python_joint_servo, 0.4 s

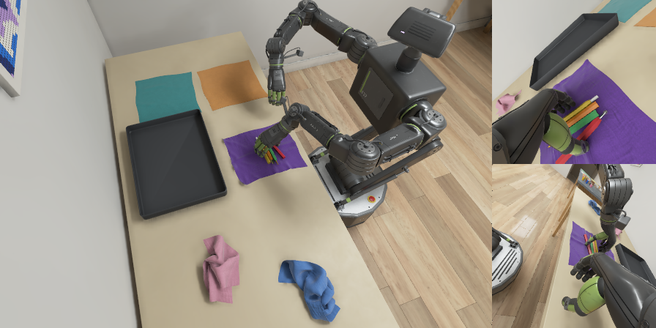R joints 100 70 -96 113 116 -61 -37, 405 -220 845, -1 0 -100, 26 96 0, 45, tips 15 17 125, 21 77 125, 4 77 125, -13 77 122, -27 79 109. L joints 98 15 -104 94 59 -73 88, 536 -13 799, 0 -1 -100, -100 -1 0, 74, tips 15 -3 125, 21 -91 126, 4 -92 125, -13 -90 122, -28 -91 109. Torso joints 255. Base. Camera 861 637 1835, -17 -49 -85, -95 32 0
right.servo_j([1.744, 1.216, -1.683, 1.975, 2.023, -1.062, -0.640])
right.gripper.move(0.045)
right.move_thumb(0.015, 0.017, 0.125)
right.move_index(0.021, 0.077, 0.125)
right.move_middle(0.004, 0.077, 0.125)
right.move_ring(-0.013, 0.077, 0.122)
right.move_little(-0.027, 0.079, 0.109)
left.servo_j([1.716, 0.258, -1.808, 1.644, 1.035, -1.270, 1.541])
left.gripper.move(0.074)
left.move_thumb(0.015, -0.003, 0.125)
left.move_index(0.021, -0.091, 0.126)
left.move_middle(0.004, -0.092, 0.125)
left.move_ring(-0.013, -0.090, 0.122)
left.move_little(-0.028, -0.091, 0.109)
torso.move(0.255)
base.move(0.000, 0.000, 0.000)

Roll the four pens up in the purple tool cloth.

right.move_little(-0.028, 0.079, 0.109)
left.servo_j([1.717, 0.258, -1.808, 1.642, 1.036, -1.269, 1.540])
left.gripper.move(0.067)
left.move_thumb(0.015, -0.005, 0.125)
left.move_index(0.021, -0.088, 0.126)
left.move_middle(0.004, -0.088, 0.125)
left.move_ring(-0.013, -0.089, 0.122)
left.move_little(-0.028, -0.090, 0.109)
